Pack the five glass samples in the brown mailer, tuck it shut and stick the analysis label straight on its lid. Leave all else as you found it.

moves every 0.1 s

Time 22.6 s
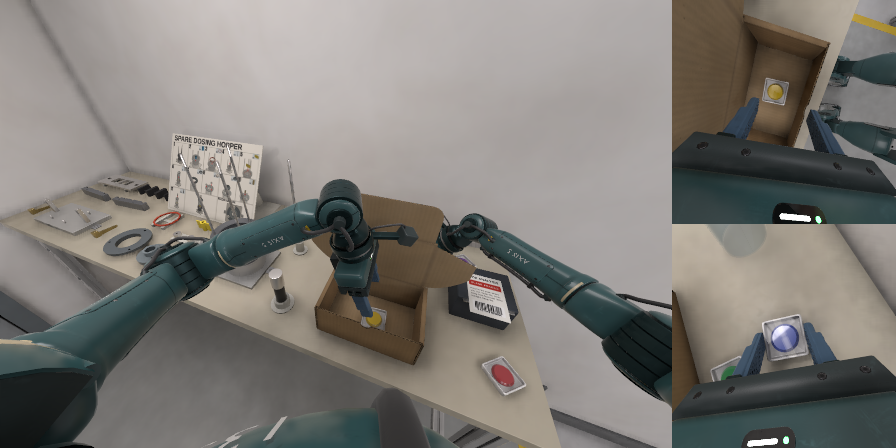C537 R555621370449579535557500582054e600569278 L518592317530595499470509405068e433572316 E513537

R511460483501498500500 L483462495503494496500e480473507
R515457476500497501500 L476460502500492496500e474473504
R517457472500497501500 L470464511497491496493
R518457471500497500500 L466471520495490495500
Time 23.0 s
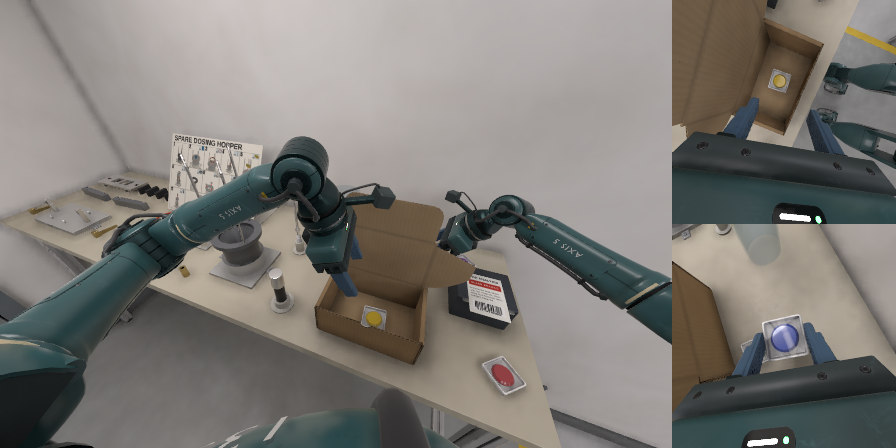C537 R561603360448578534554499584054e613563270 L508575318536593504482511402065e422561318 E513537

R518457471500497500500 L464477526494490495488
R517458469501497500500 L461480529494489494500
R515458468 L461482529496487493500
R512458466500497501500 L463484529497487494500
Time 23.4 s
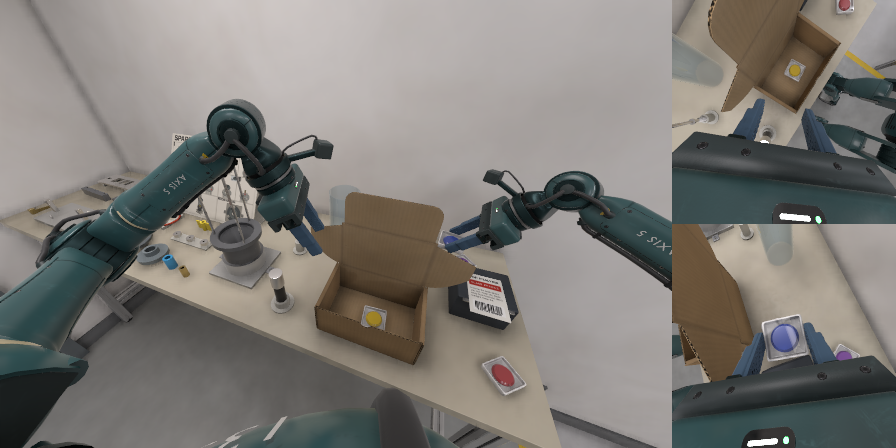C537 R568584347447578534551498586054e623555259 L491566331544590504500504400053e406559311 E513537

R507461463500496501500 L466487528497488494500
R499466460501497500500 L475491522498491495500
R489473457500497500500 L484494514499494497500
R476485458500496501500 L492496508
